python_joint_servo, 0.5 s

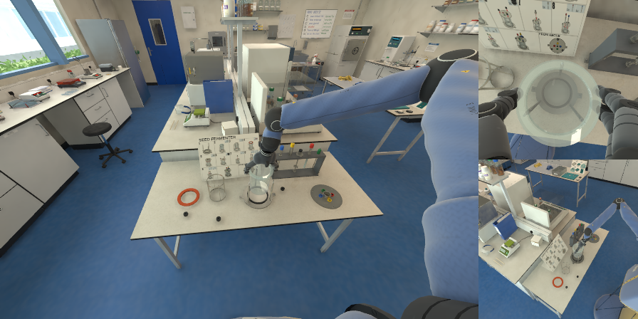R joints 108 40 -121 118 -61 -15 -110, 756 -202 1029, 33 2 -94, 6 -100 1, 128, tips 0 -77 178, 15 74 179, -15 73 178. Torso joints 813. Base. Camera 143 -17 1638, 76 -9 -65, -12 -99 0
arm.servo_j([1.884, 0.706, -2.107, 2.058, -1.066, -0.270, -1.919])
arm.gripper.move(0.128)
arm.move_thumb(0.000, -0.077, 0.178)
arm.move_index(0.015, 0.074, 0.179)
arm.move_middle(-0.015, 0.073, 0.178)
torso.move(0.813)
base.move(0.000, 0.000, 0.000)

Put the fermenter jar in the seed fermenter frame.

arm.servo_j([1.824, 0.699, -2.131, 2.038, -1.015, -0.330, -1.942])
arm.gripper.move(0.113)
arm.move_thumb(0.000, -0.049, 0.180)
arm.move_index(0.015, 0.050, 0.181)
arm.move_middle(-0.015, 0.050, 0.181)
